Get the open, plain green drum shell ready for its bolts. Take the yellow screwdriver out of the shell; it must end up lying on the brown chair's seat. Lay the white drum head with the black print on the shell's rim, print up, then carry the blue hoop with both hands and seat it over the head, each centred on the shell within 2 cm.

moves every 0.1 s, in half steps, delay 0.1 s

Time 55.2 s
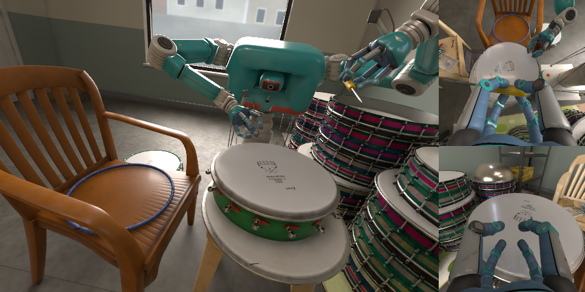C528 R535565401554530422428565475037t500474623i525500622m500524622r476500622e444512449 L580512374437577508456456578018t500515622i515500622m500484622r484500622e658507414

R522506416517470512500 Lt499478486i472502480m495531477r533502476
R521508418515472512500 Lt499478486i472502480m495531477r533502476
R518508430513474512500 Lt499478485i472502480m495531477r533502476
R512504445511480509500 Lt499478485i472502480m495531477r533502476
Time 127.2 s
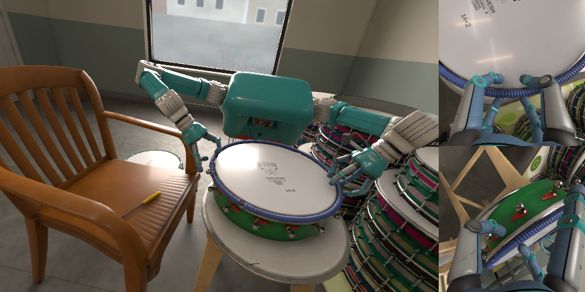C528 R499582384569570481568429482031t500479611i597500608m500523611r404500608e428537457 L591578357456588515462466586043t500526623i526500623m500470622r471500624e661550402

L508500499m500502501r501500500
Rm500493498 L504498500
hold
hold
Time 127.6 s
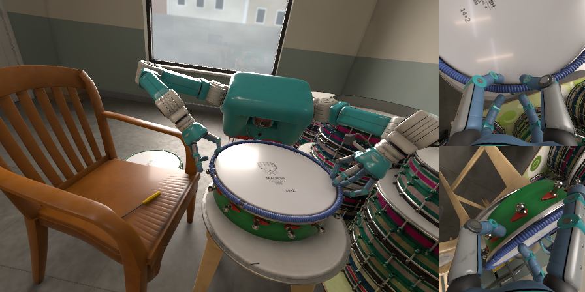C528 R499582384569570481568429482030t500479611i597500608m500522611r404500608e428537457 L593578357457589515462467586039t500526623i526500623m500473623r474500623e661550402

R500502504
R501502506
R501502508m500493497
R501502510
R501502510
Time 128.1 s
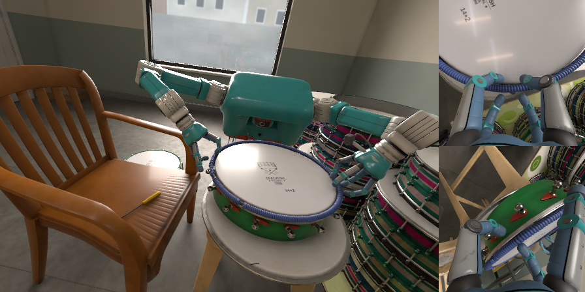C528 R500582384569570481568429482030t500479611i597500608m500522611r404500608e428537457 L593578357457589515462467586039t500526623i526500623m500473623r474500623e661550402

R501502510
R501502510
R501502510
hold
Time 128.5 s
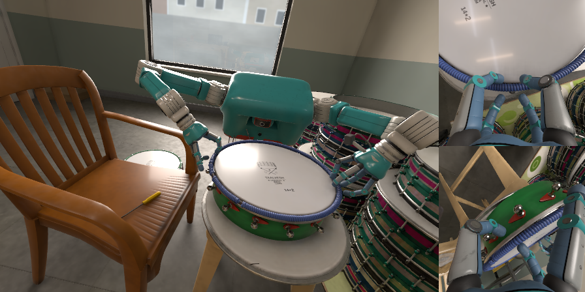C528 R500582386569570481568429482030t500479611i597500608m500522611r404500608e428537458 L593578357457589515462467586039t500526623i526500623m500473623r474500623e661550402

Rm500493497
Rm500493498
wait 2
R500498504m500494498 L504494500
R500496504 L506494499
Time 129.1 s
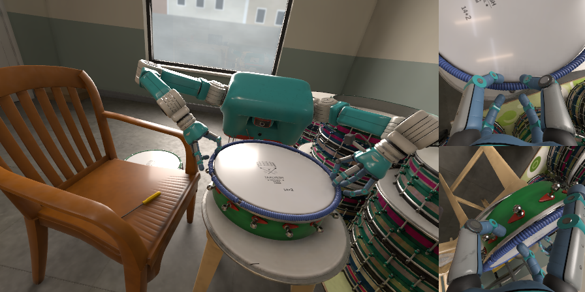C528 R500582386569570481568429482028t500479611i597500608m500520611r404500608e428536458 L593578357457589515462467586039t500526623i526500623m500473623r474500623e661550402

R500494504m500495498 L506496499
R500494504 L502500500
R500494502m500497498 L500502502
L500502502
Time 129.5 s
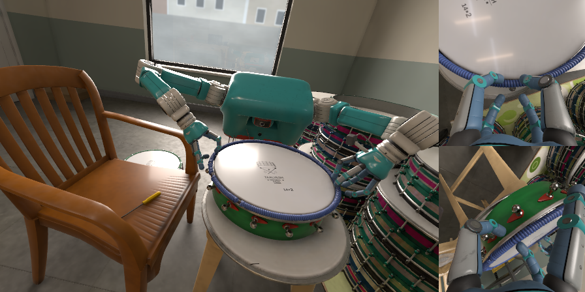C528 R500582387568571482568429482027t500479611i597500608m500519611r404500608e428536459 L594578356456589515462467586039t500526623i526500623m500473623r474500623e662550402

Rm500498498 L500502502
Rm500499499 L500504500
Rm500500499 L500504500
Rm500501500 L500504502
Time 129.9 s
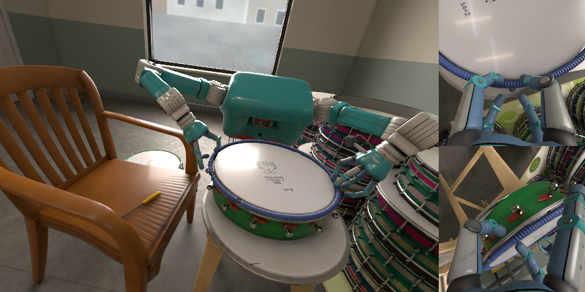C528 R500582387568571482568429482025t500479611i597500608m500518610r404500608e428536459 L594579356456589515462467586040t500527623i526500623m500473623r474500623e662550402

Rm500502501 L500504502
Rm500503502
hold
Rm500502501 Li500500501
hold
L502506502
L504508502
hold
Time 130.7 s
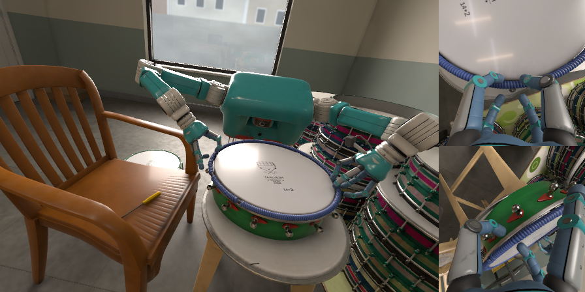C528 R500582387568571482568429482029t500479611i597500608m500521611r404500608e428536459 L593580357456589515462467586040t500526623i527500624m500473623r474500623e662551402

L504510500
hold
L504512502
Li499500499
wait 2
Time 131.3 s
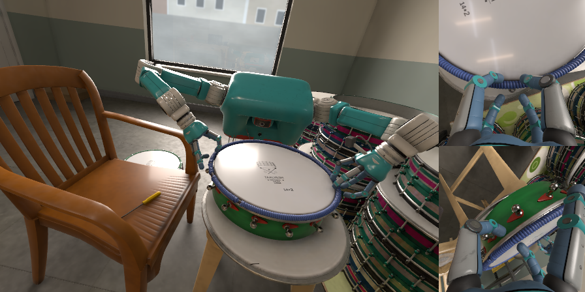C528 R500582387569570482568429482029t500479611i597500608m500521611r404500608e428536459 L594580357455588515462466586040t500527623i527500623m500473623r474500623e662551402

L510488503500504498500
L515466508500508498500
L504448533500512502500
L491448559502516502500
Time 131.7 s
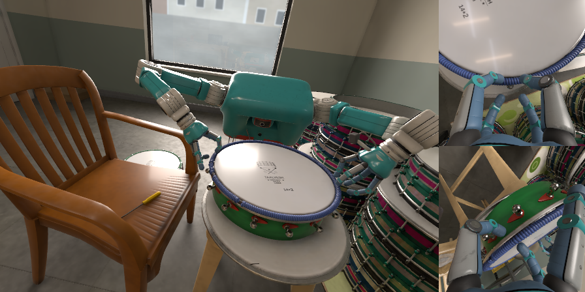C528 R500582386568571482568429482029t500479611i597500608m500521611r404500608e428536459 L595576358456588517465466587040t500526623i526500623m500473623r474500623e663550403

L479466578502518502500
L470480587502518502500
L468488591502518504500e519498510
L468488591504516504500e513494508
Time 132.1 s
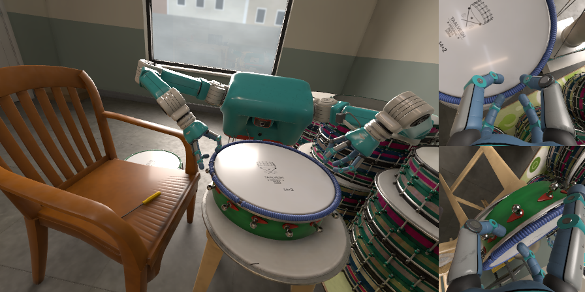C528 R500582387569571482568429482029t500479611i597500608m500521611r404500608e428536459 L590570375457587523478465591039t500526623i526500623m500473623r474500623e666548404

L468488591504518502500
L468488591502518502500
L468488591502518504500
L468490589504516504500
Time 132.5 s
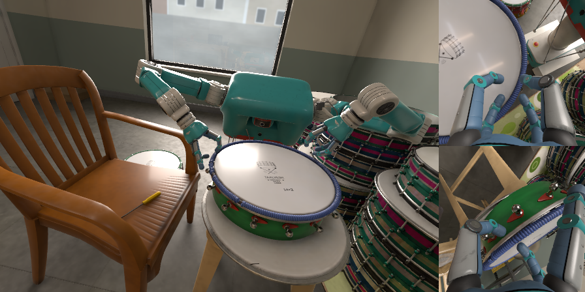C528 R500582387569571482568429482029t500479611i597500608m500521611r404500608e428536459 L583568395459586530490463593039t500526623i526500623m500473623r474500623e668547405

L468498583504514502500
L468508571502512502500e485502492
L474518549502508502500e489502495
L483522528e493510495
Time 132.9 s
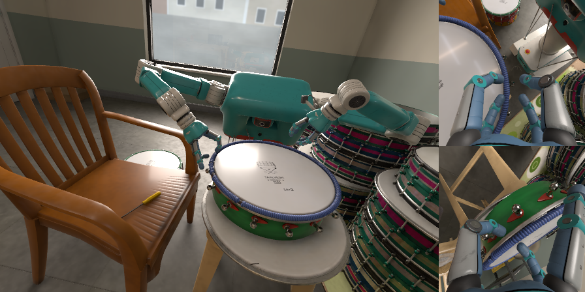C528 R500581387568571482568429482029t500479611i597500608m500521611r404500608e428536459 L576568411460585535500462592039t500526623i526500623m500473623r474500623e665547404

L493514511
L498504504
hold
hold
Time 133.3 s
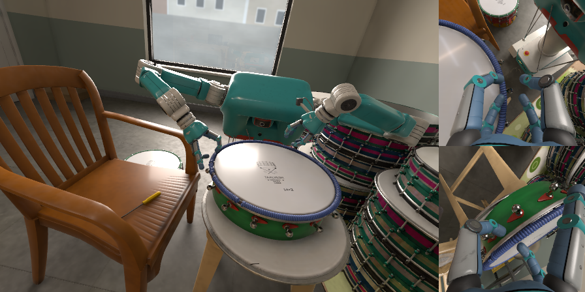C528 R500581387568571482568429482029t500479611i597500608m500521611r404500608e428536459 L575571413460585536501461592039t500526623i526500623m500473623r474500623e664548403

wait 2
L500500500
L500504500
L500508502
L500508502
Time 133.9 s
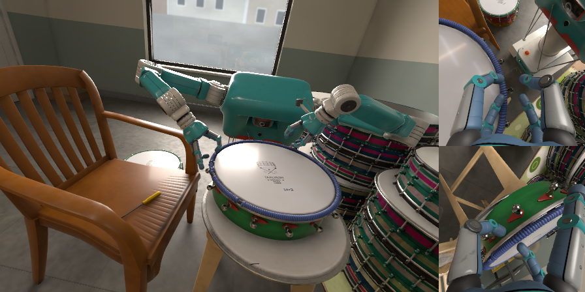C528 R500582387568571482568429482029t500479611i597500608m500521611r404500608e428536459 L575572413460585536501461592039t500526623i526500623m500473623r474500623e664549403

L500506502
L500504502
L502504502
L502504502
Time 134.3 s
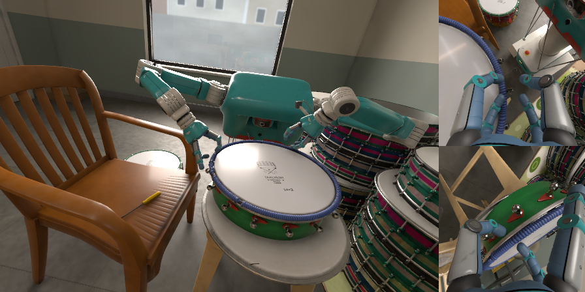C528 R500582387568571482568429482029t500479611i597500608m500521611r404500608e428536459 L575574413460584536501461592039t500526623i526500623m500474623r474500623e664550403

L502506502m500499501
L500506502
L502508504m500497502
L502508504m500496502
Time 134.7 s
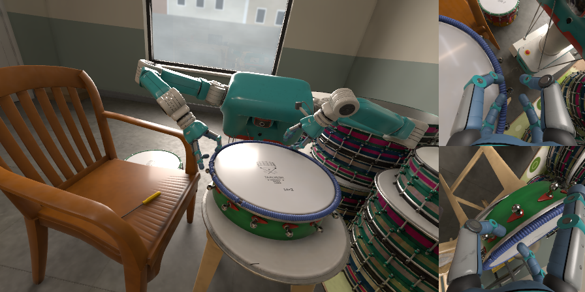C528 R500582387568571482568429482029t500479611i597500608m500521611r404500608e428536459 L575575413460585535501462592036t500526623i526500623m500477622r474500623e665550404

L502510504m500495502
Lm500495502
Lm500493502
hold
Lm500492503
Lm500491503
R498486502 L502488502m500490503
